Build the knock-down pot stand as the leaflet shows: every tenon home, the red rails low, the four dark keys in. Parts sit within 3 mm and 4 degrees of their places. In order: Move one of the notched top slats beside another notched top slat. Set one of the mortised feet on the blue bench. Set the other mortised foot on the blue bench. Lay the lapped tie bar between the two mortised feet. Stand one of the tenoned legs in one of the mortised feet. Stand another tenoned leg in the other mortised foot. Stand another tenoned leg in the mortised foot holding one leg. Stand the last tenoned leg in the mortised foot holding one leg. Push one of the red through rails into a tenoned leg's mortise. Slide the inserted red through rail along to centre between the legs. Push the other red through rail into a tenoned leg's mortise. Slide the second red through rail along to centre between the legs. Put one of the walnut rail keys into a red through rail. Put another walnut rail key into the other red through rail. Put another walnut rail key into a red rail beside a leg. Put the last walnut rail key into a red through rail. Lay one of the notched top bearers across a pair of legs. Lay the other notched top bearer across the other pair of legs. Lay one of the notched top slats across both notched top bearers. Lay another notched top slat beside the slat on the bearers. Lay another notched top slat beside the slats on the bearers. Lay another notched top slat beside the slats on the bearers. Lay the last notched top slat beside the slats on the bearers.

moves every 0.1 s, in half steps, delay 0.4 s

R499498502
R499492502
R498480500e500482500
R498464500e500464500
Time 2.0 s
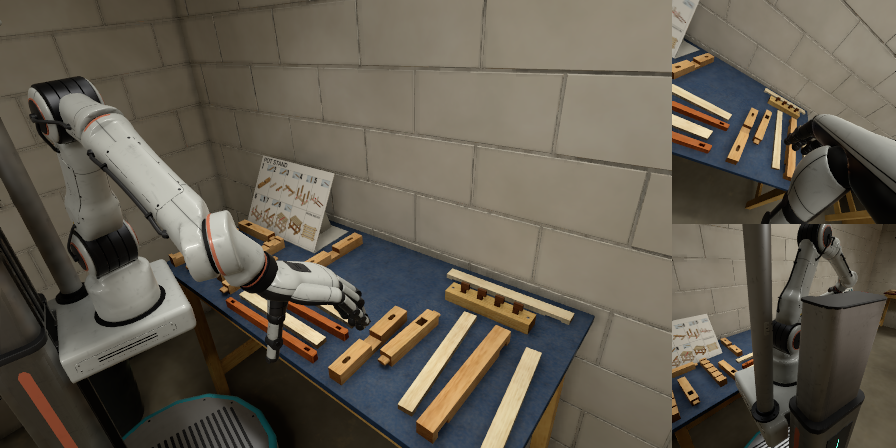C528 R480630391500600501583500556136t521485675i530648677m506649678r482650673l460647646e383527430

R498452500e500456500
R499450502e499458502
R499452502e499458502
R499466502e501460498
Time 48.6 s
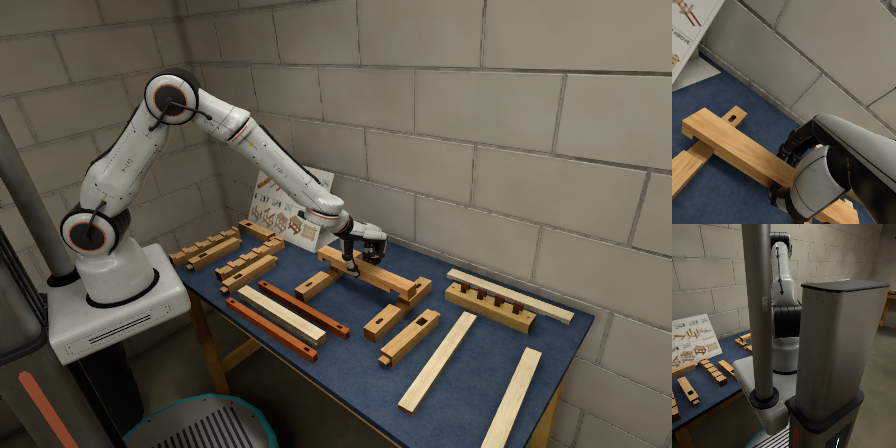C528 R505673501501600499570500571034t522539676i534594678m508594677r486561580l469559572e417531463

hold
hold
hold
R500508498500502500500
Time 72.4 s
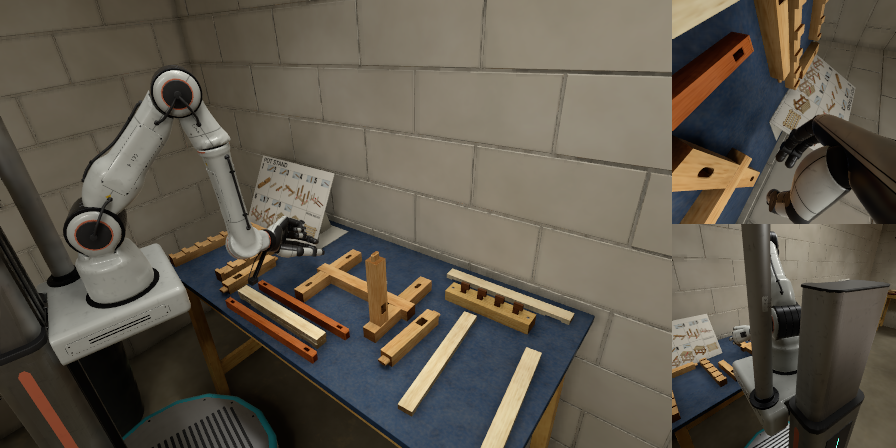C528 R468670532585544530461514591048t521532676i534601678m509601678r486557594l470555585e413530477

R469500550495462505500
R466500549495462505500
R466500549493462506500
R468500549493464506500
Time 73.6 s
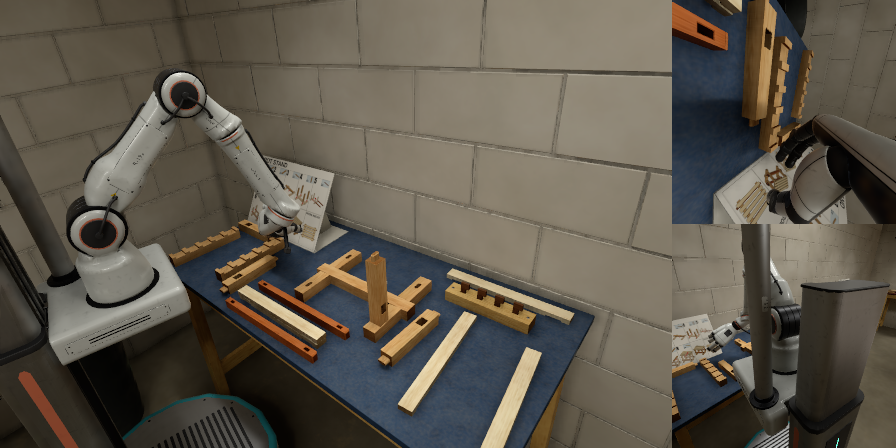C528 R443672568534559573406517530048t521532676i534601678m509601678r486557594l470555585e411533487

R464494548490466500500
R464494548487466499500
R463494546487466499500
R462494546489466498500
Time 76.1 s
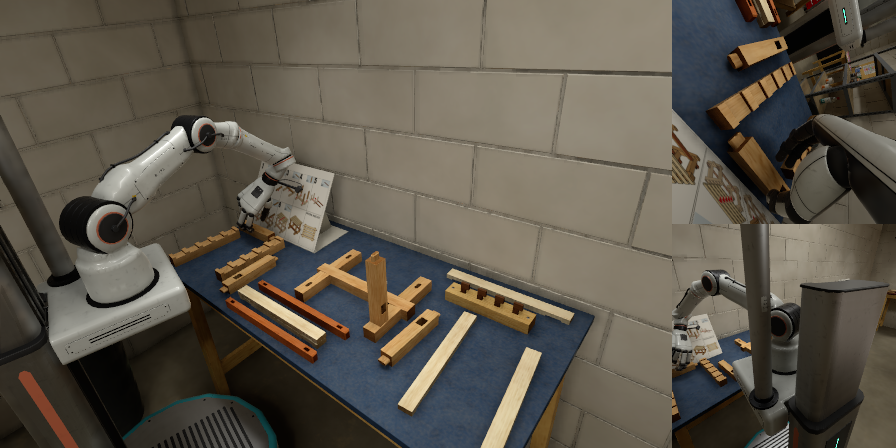C528 R404681607473586544433515428048t521532676i534601678m509601678r486557594l470555585e397567527

R500520498
R500514498
R500506498
R500500498
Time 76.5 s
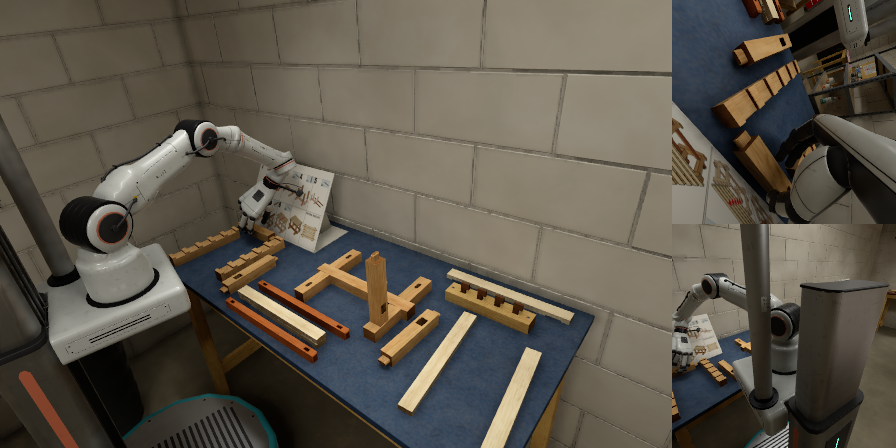C528 R404686608472586544433515428048t521532676i534601678m509601678r486557594l470555585e398571528

hold
hold
hold
R500496498500500502500
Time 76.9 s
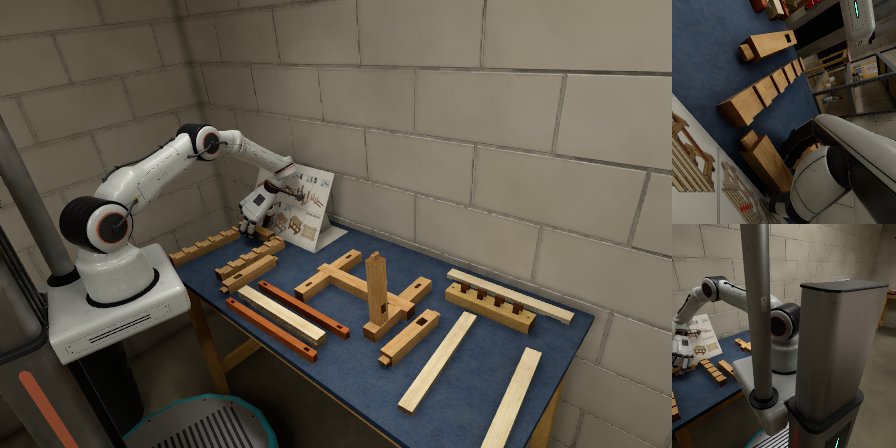C528 R404690608472586544433515428048t521532676i534601678m509601678r486557594l470555585e398574529

R501496496
hold
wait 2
Rt500505500i500495500m500495500
Rt500510500i500489500m500489500
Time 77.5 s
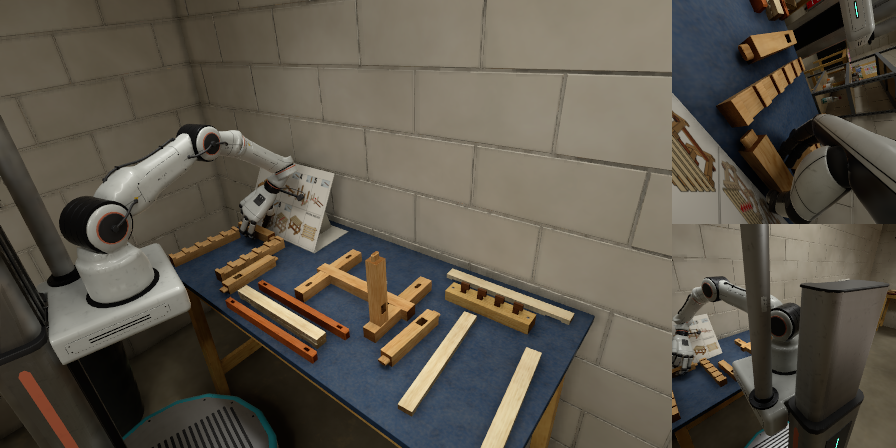C528 R405690608472585544432515428048t521532676i534601678m509601678r486557594l470555585e398574529

Rt500511500i500488500m500489500
Rt500510500i500495500m500494500
Rt500500499i499498499m499500500
Rt501513496i498492497m499495497r500501498l500501498
Rt503527491i498484495m499488494r500500496l501500496
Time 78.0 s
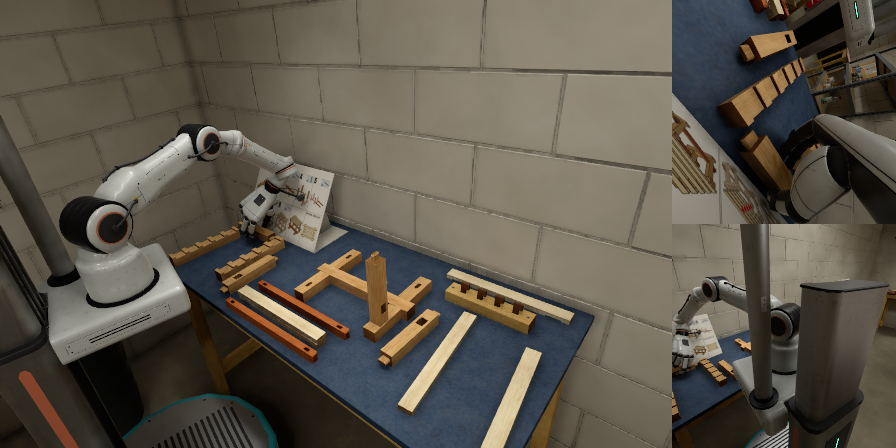C528 R405690608472585544432515428038t521537676i534595678m509596678r486557594l470555585e398574529

Rt504537487i497480494m500484493r500500496l501501496
Rr500500496l501501496
Rt504535488m499484494r500500496l501501496
Rr500500496
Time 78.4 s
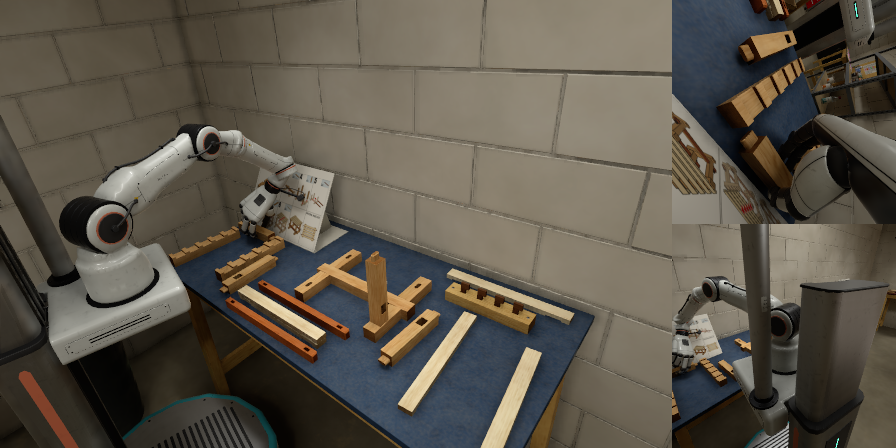C528 R405690607472585544432515428033t521538676i534593678m509592678r486557593l470555584e398574529

Rr500501496l500501497
Rr499501496l500501497
R500484498
R500462498r499501497l500501497
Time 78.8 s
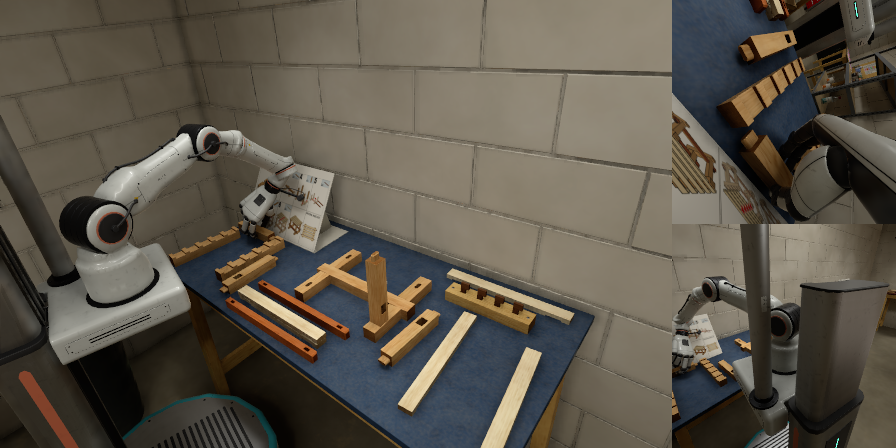C528 R405690608472585544432515428030t521540676i533592678m509591677r486557588l470557579e398574529

R498440490495500497500
R496426476484500493500
R496426464477500491500r500502498l500501499
R493434454471502488500
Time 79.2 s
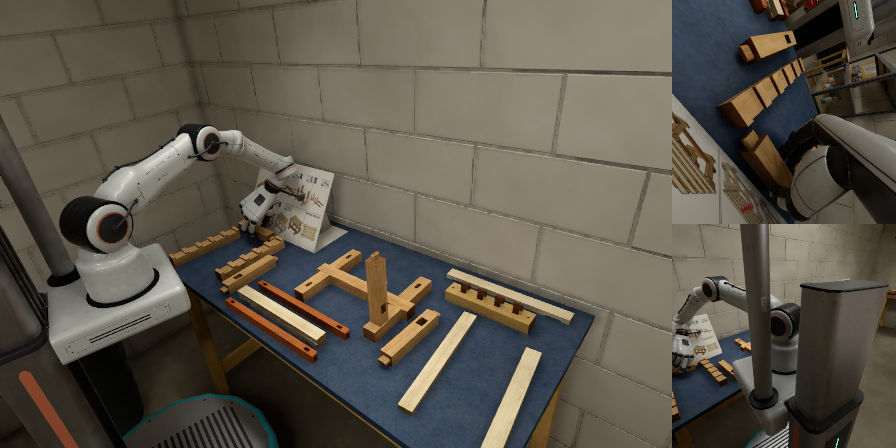C528 R405689607472585544433515428030t521540676i533593678m508591677r486557583l470558575e398573528

R492444448468502487500
R492448448468502487500r500502499
R491452445466502485500
R491456443468502485500
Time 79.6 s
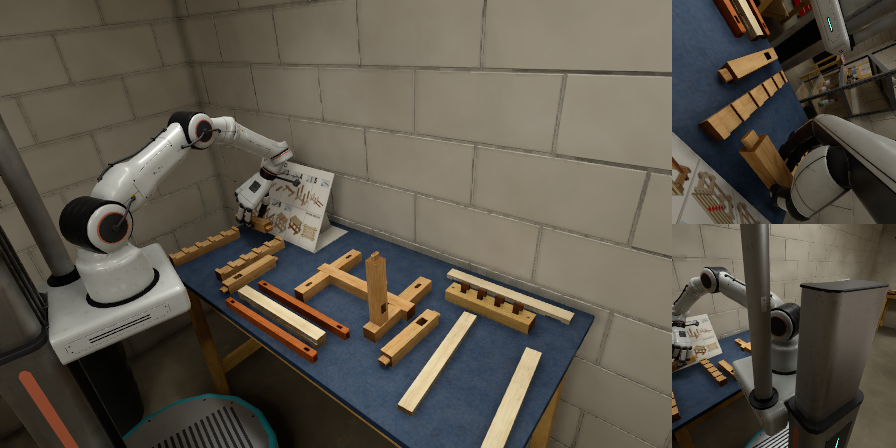C528 R404675603476590536433511427030t521540676i533593678m508591677r486559581l469559573e395563526

R489460445470502485500
R489460443467502483500
R488462441467502481500
R488466441469502481500
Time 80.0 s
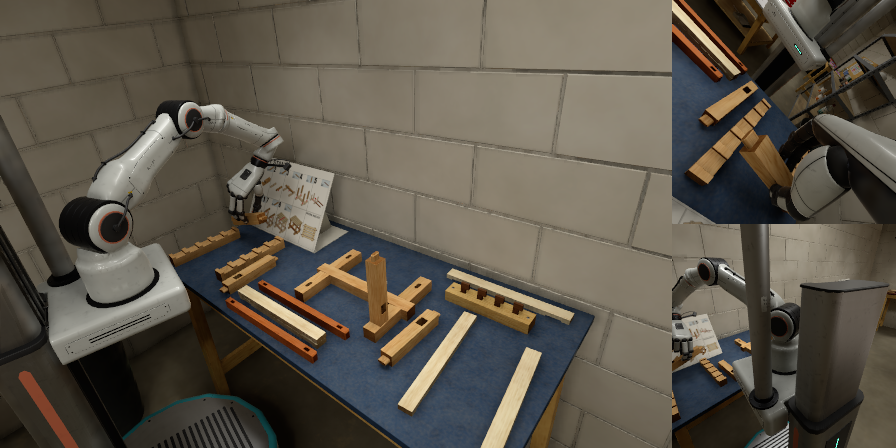C528 R403664591487598514432501427030t521540676i533593678m508591677r486561579l469560572e390555525

R490466439469504481500
R488468439469504483500
R490470439469502481500
R488472439469502481500
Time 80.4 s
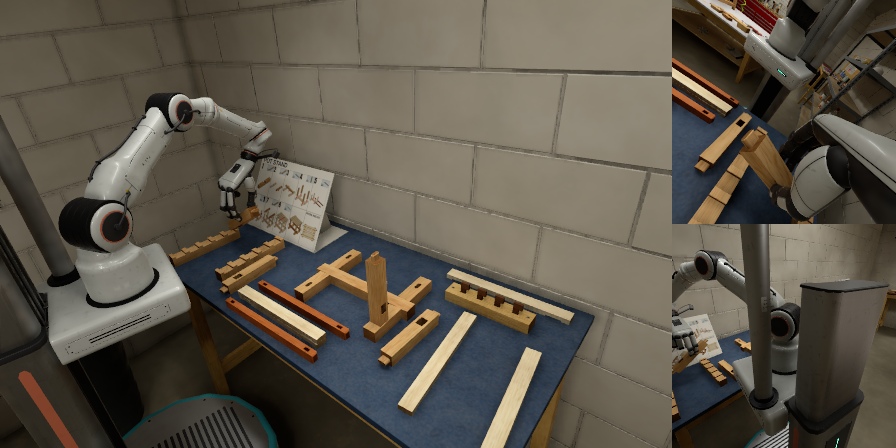C528 R402656578500600492430494428030t521540676i533593678m508591677r486561579l469560572e385550524

R488472441471504480500
R491474443473504482500
R492478447475502483500
R491480453478502485500
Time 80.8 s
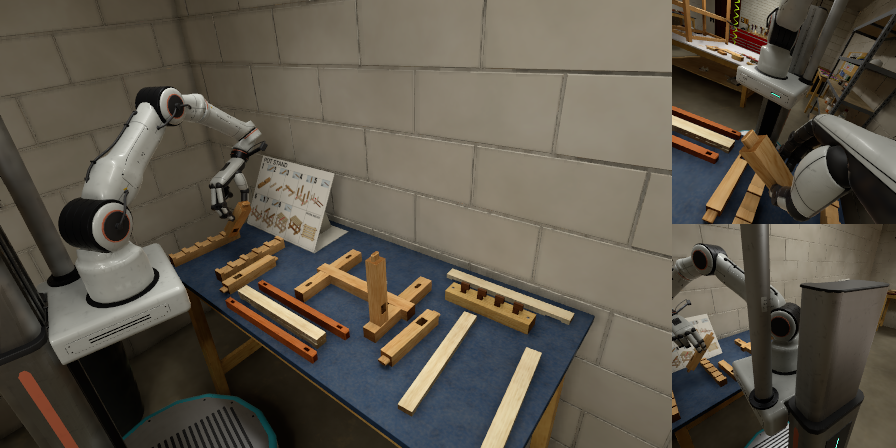C528 R400649564514594471428490431030t521540676i533593678m508591677r486561579l469560572e381545523

R494486464483502488500
R498492482t504534489
hold
hold
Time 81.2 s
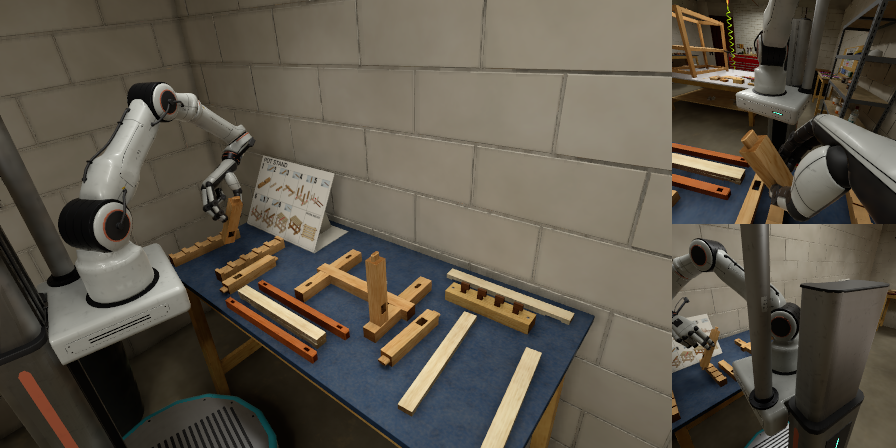C528 R399643552526585454425488435030t521540676i533592678m508591677r486561579l469560572e377542522

R499498496498500500500
hold
hold
B501498501
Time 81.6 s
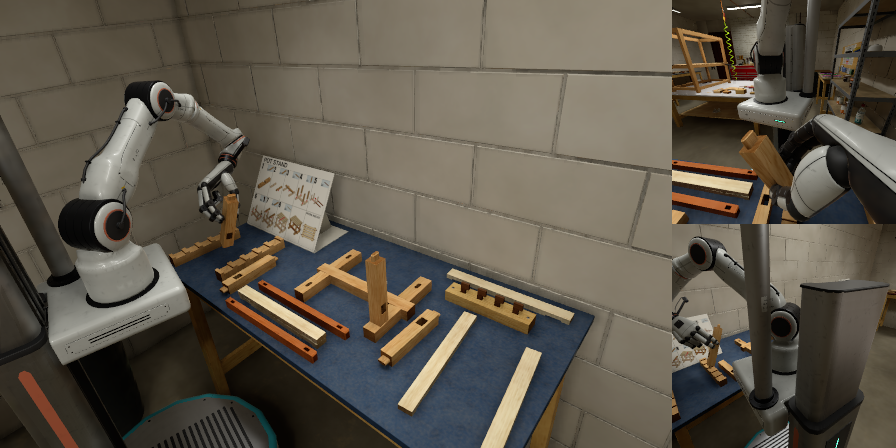C528 R398641547531579447424487436030t520540676i533592678m508591677r486561579l469560572e376542522

B504491504
B509481508
B513471511
B517462515
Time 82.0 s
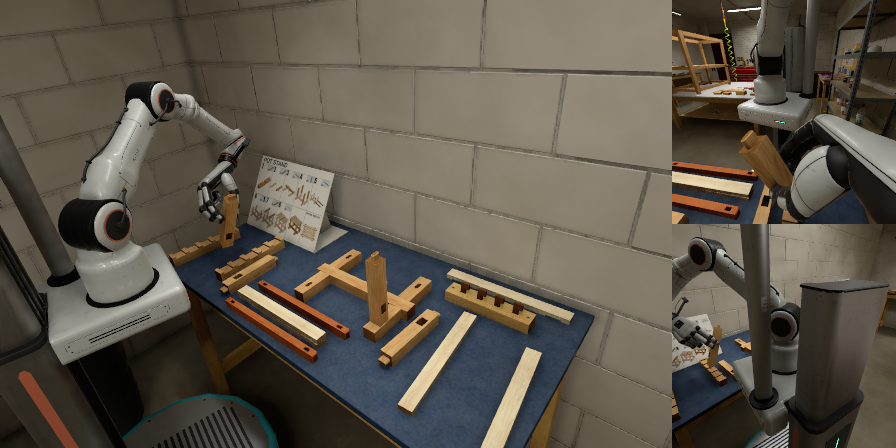C528 R398641547530579447424486436030t520540676i533592678m508591677r486561579l469560572e376542522

B521454518
B525449521
B527444523
B529440524
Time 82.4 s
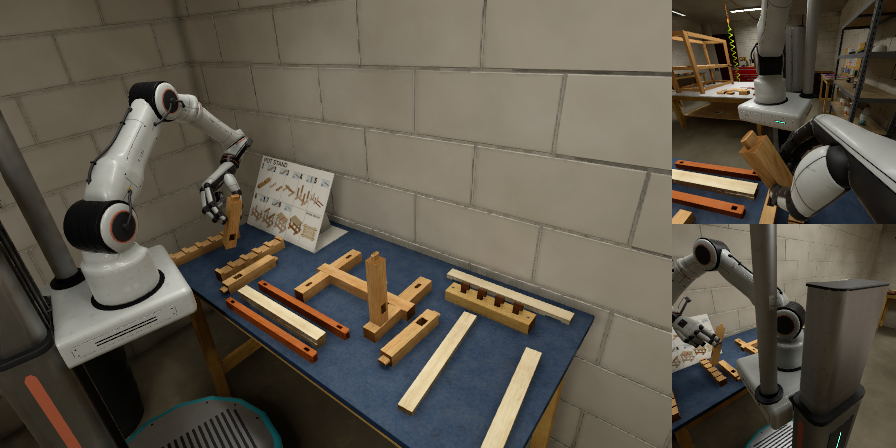C528 R403641544532579447425486435030t520540676i533592678m508591677r486561579l469560572e382542518

B528440524
B528440525
B528442524
R500498498 B526447522
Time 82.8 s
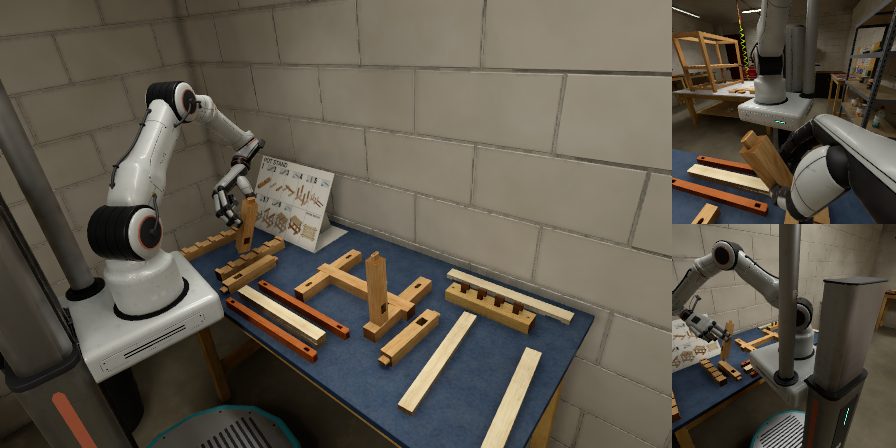C528 R417641536535579449430486430030t520540676i533592678m508591677r486561579l469560572e398542509

B523451520
B520457517
B516465514
B511475511
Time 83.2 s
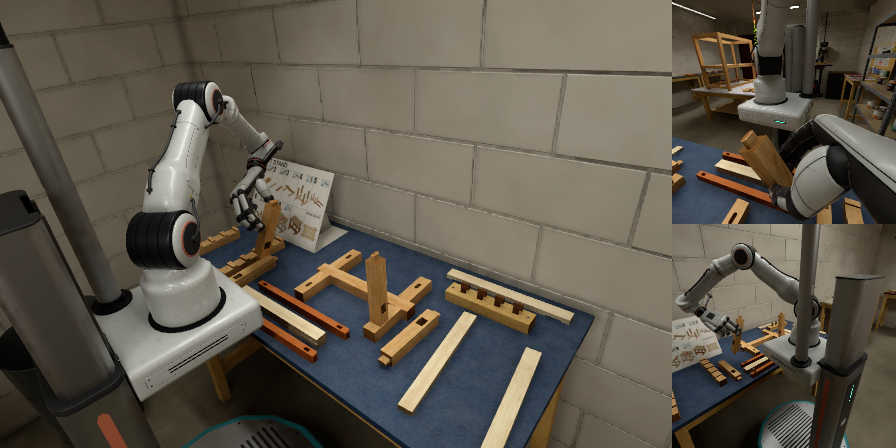C528 R436641526538579452435486425030t520540676i533592678m508591677r486561579l469560572e418542498

B507485507
hold
hold
hold
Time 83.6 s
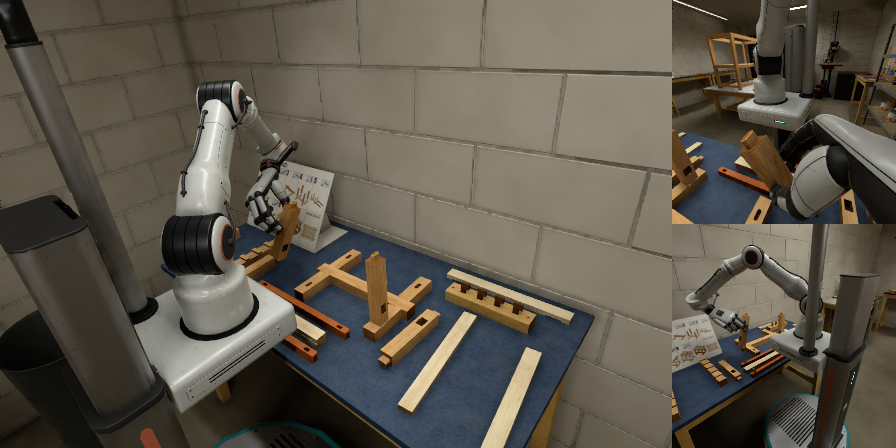C528 R449641521541579454439486422030t520540676i533592678m508591677r486561579l469560572e433542492

hold
hold
hold
hold
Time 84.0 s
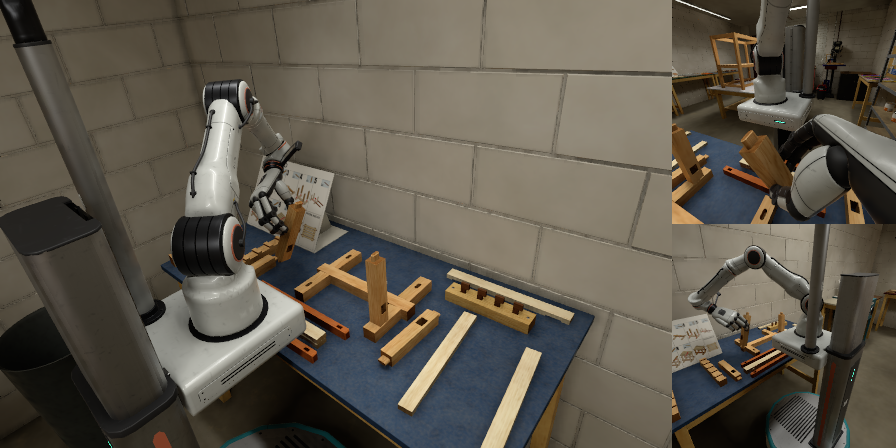C528 R451641520541579455440486421030t520540676i533592678m508591677r486561579l469560572e436542490

R504498491498498490500
R508500482493496481500
R509500477492496475500
R511500477491496471500
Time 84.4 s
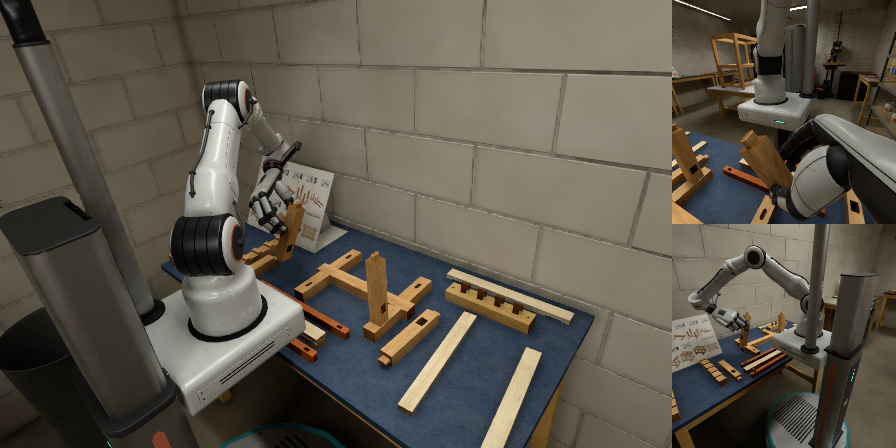C528 R452641520541579455440486421030t520540676i533592678m508591677r486561579l469560572e436542491

R511504477491496471500
R509506477492496475500
R510508479495496477500
R508512482495496481500
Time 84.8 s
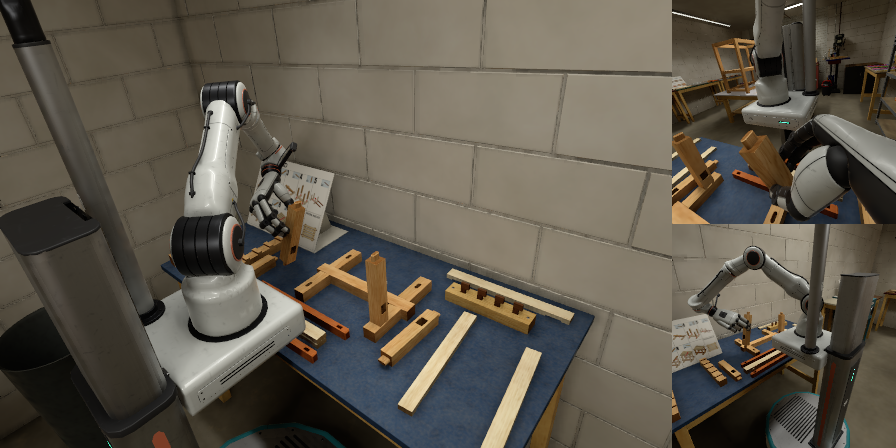C528 R454641517551572453440490420030t520540676i533592678m508591677r486561579l469560572e434543491

R505524485497496486500
R504532489498498490500
R503534493
R501532498
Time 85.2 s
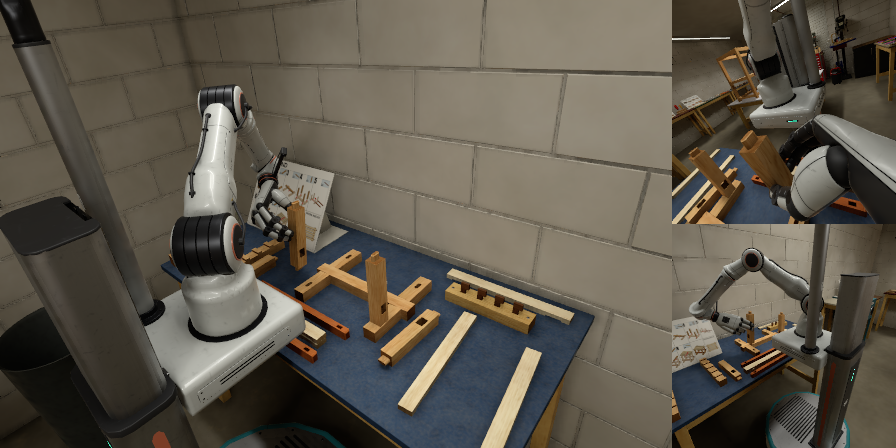C528 R457642513566557451441498419030t520540676i533592678m508591677r486561579l469560572e432545493

R500520498
hold
hold
hold
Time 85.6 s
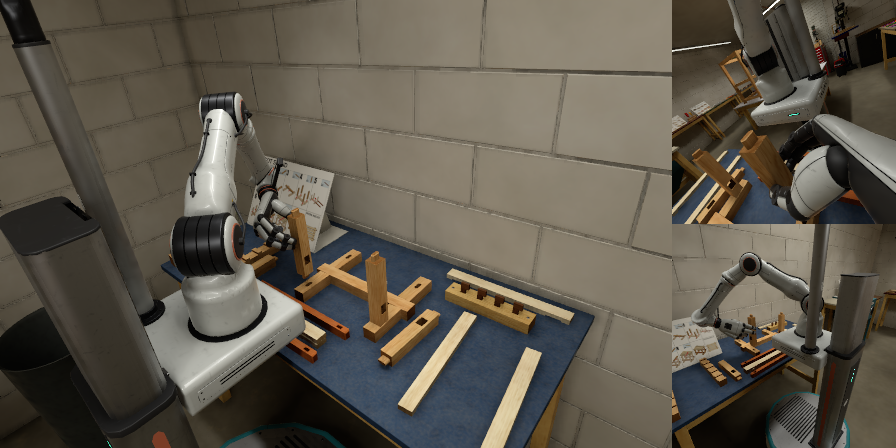C528 R458649511571550450443500418030t520540676i533592678m508591677r486561579l469560572e431550496

R501500498
R503504497500502500500
R506506499
R506508499502504500500
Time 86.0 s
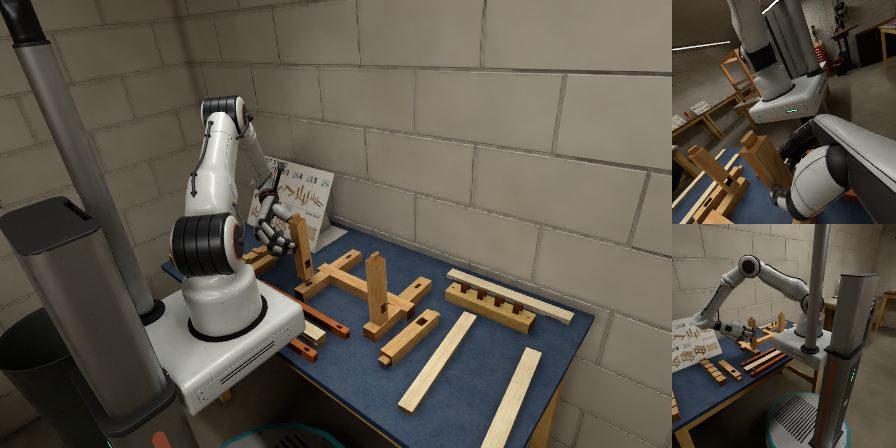C528 R458652511571550450443500418030t520540676i533592678m508591677r486561579l469560572e431552497

R504508499
R501504498
R500504498
R500506498
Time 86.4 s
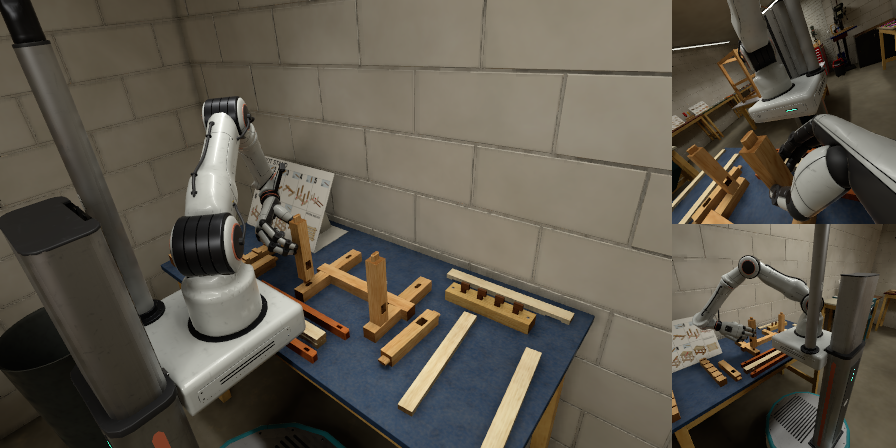C528 R459653511570550450442500419030t520540676i533592678m508591677r486561579l469560572e431553497

R500508498
R499510496
R499510496
R500508498
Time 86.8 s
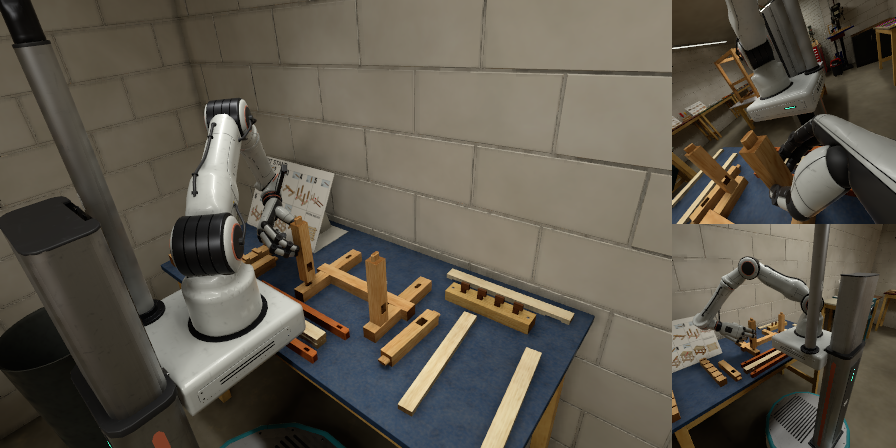C528 R459654511570550449441501420030t520540676i533592678m508591677r486561579l469560572e432554498

R500508498
R501510498
R501510498
R500506498
